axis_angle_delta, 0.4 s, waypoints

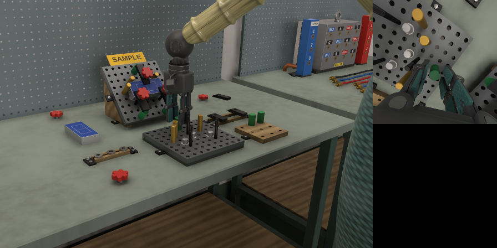R 721 204 67, 1 -1 -100, 91 42 0, 33. Base. Camera -300 753 489, 81 -46 -36, -48 -88 3

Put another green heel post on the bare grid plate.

position: -0.2 -1.5 6.2
